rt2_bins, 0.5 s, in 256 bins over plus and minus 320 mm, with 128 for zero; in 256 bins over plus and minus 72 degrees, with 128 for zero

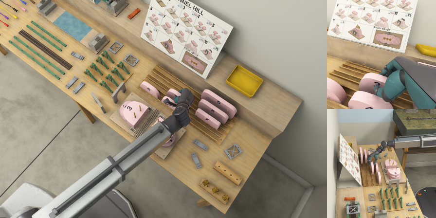R 870 26 69, 9 50 -86, 99 1 11, 23, tips 15 29 122, 21 66 123, 4 68 123, -12 67 119, -27 68 108. Base. Camera 381 -296 1386, 27 23 -93, 66 -76 0

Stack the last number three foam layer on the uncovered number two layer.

0 128 128 127 128 128 128 212 128 128 128 128 128 128 128 126 128 128 126 128 128 126 128 128 128 128
